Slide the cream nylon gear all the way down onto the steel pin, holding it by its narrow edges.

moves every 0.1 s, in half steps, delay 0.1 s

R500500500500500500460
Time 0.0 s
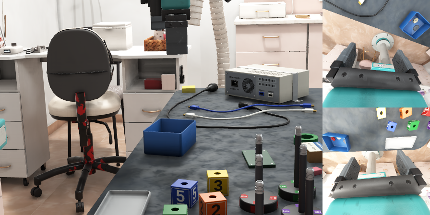C513 R505532508501600500499500400094 L493532630499600500499500400094

R500504511500502500460
R499512530500504500460
R498522557500506500460
R497530575500510500460
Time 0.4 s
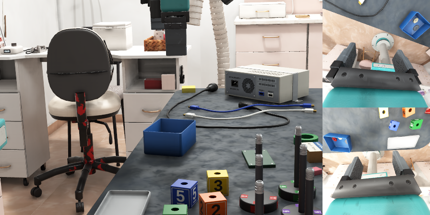C513 R504534514501600500496500400067 L493532630499600500499500400094

R498538588500512500460
R498540591500512500463
R497544589500512500500
R497548589500512500500
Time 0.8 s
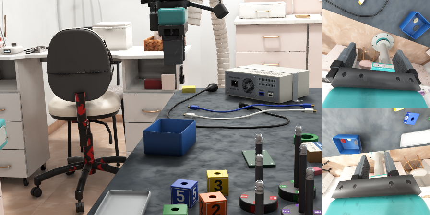C513 R503545537500600499485500401026 L493532630499600500499500400094

R497552589500512500500
R497554583500512500500
R497560581501512501500
R498564579503512500500
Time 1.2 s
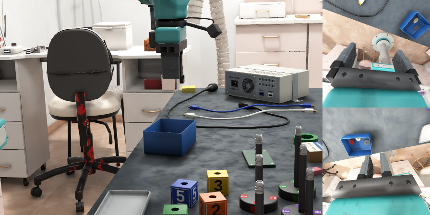C513 R502556553500600499477499403021 L493532630499600500499500400094

R498570574501512499500
R496574567500512500500
R496578558500512500500
R499576547500510500500
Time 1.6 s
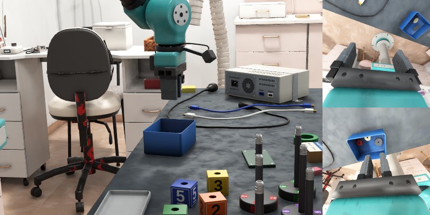C513 R501572568500600500468500405021 L493532630499600500499500400094

R500568534500508500500
R499550521
R499530510501502499500
R501514504
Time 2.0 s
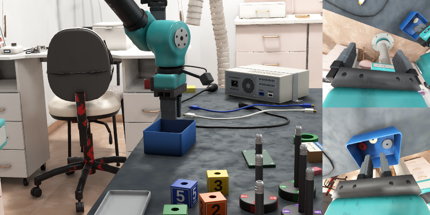C513 R501583573500600500464500407021 L493532630499600500499500400094

R501506501
hold
hold
R496514501
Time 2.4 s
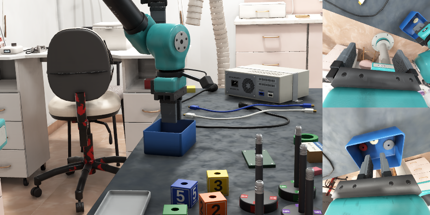C513 R501584573500600500464500407021 L493532630499600500499500400094

R494530503
R494544506
R492552506
R492550506
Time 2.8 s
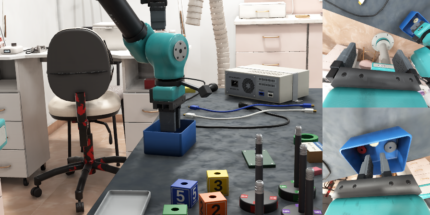C513 R500593575500600500464500407021 L493532630499600500499500400094

R497538503
R499530501
R500520500500500500512
R500510500
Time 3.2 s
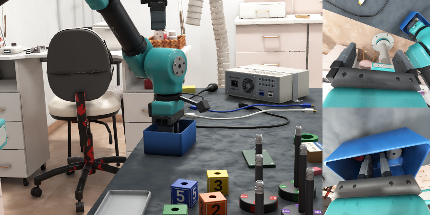C513 R499600575500600500464500407021 L493532630499600500499500400094

hold
hold
hold
R510500496
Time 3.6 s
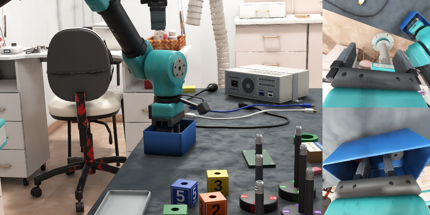C513 R499600575500600500464500407033 L493532630499600500499500400094

R520500491
R523500491
R521500493
R514504494
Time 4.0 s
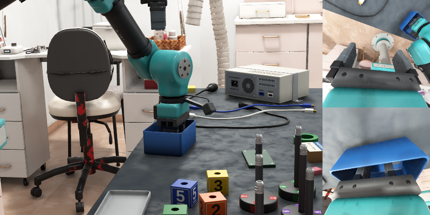C513 R504600573500600500464500407033 L493532630499600500499500400094

R506506497
R503504500
hold
R500502500
hold
R500502500500500500482
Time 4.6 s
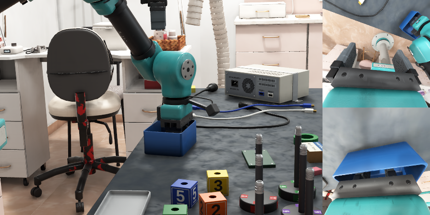C513 R504601573500600500464500407033 L493532630499600500499500400094

hold
hold
hold
R499498499
R499482499
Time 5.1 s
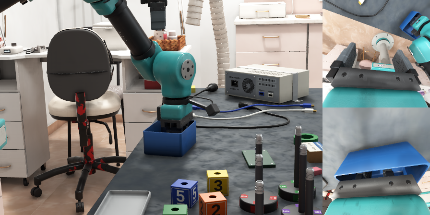C513 R504601573500600500464500407026 L493532630499600500499500400094

R500460500
R499436501
R503420500
R527430487
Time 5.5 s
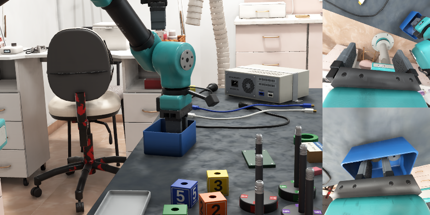C513 R504588573500600500464500407026 L493532630499600500499500400094

R553450474
R573476462
R583492458
R589500455
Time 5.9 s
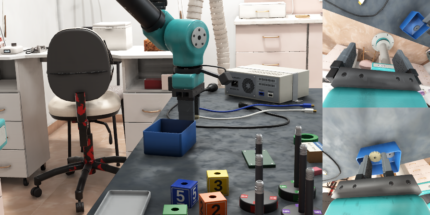C513 R517581567500600500464500407026 L493532630499600500499500400094

R590502457
R589502458
R584504460
R575520464
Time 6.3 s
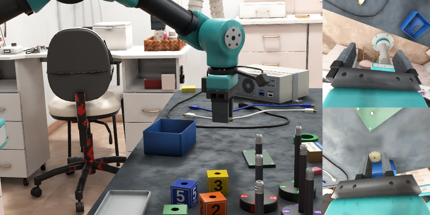C513 R538581557500600500464500407026 L493532630499600500499500400094

R562536468
R535540481
R514534494
R504522499
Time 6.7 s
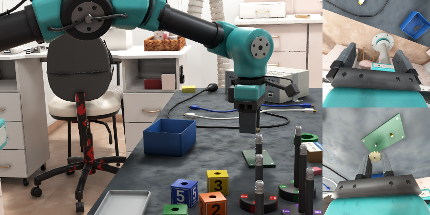C513 R547588552500600500464500407026 L493532630499600500499500400094

hold
R500502500
hold
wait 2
R500510500
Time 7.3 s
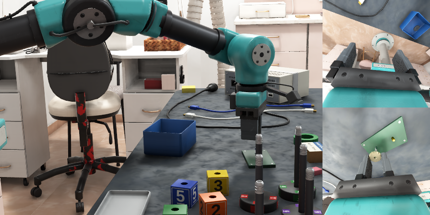C513 R547590552500600500464500407026 L493532630499600500499500400094

R500520497
R500524497
R499522499
R500516500
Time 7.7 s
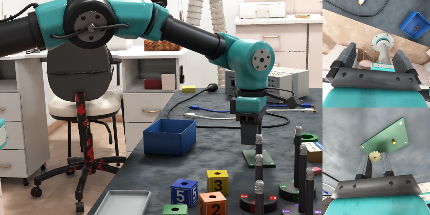C513 R547594552500600500464500407026 L493532630499600500499500400094

R500510500
R500508500
R500508500
hold
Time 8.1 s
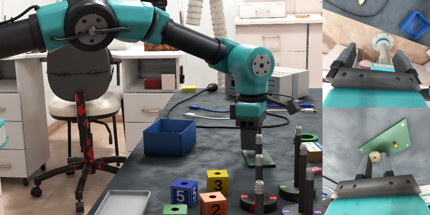C513 R547597552500600500464500407026 L493532630499600500499500400094

hold
hold
R500506500
R500514500
R500516500
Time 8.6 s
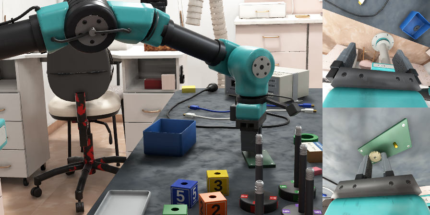C513 R547598552500600500464500407026 L493532630499600500499500400094

R500514500
R500508500
hold
hold
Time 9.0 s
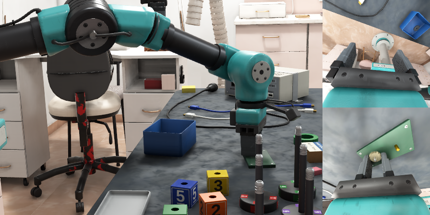C513 R547600552500600500464500407026 L493532630499600500499500400094

R500504500500500500510
R500504500500500500509
hold
hold
R500492500
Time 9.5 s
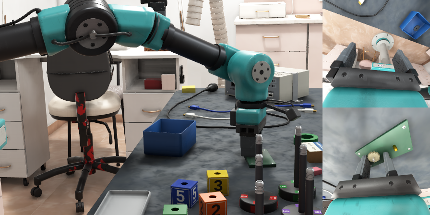C513 R547600552501600500464500407036 L493532630499600500499500400094

R500470500
R493444499
R480426497
R473428496
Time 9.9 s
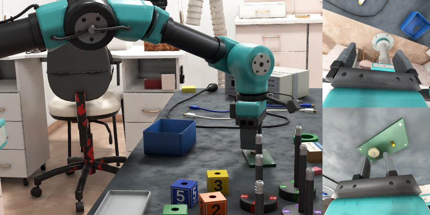C513 R546592551501600500464500407035 L493532630499600500499500400094

R476442496
R484470496
R494488497
hold
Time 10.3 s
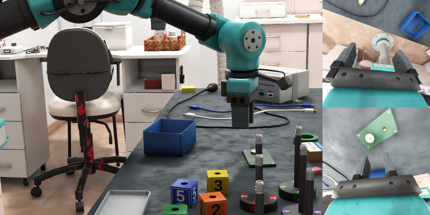C513 R542581551501600500464500407035 L493532630499600500499500400094

hold
hold
hold
hold
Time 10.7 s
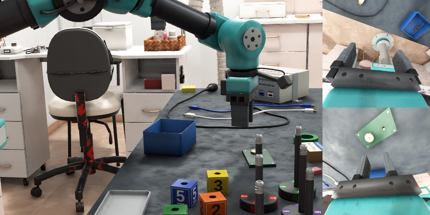C513 R542581550500600500464500407035 L493532630499600500499500400094

hold
hold
hold
hold
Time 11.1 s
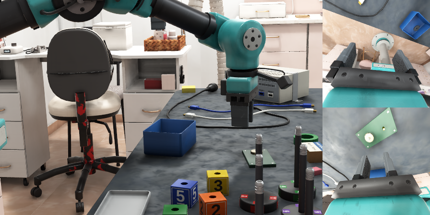C513 R542581551500600500464500407035 L493532630499600500499500400094

hold
hold
hold
hold
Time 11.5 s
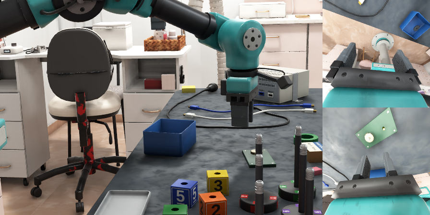C513 R542581551500600500464500407035 L493532630499600500499500400094

done
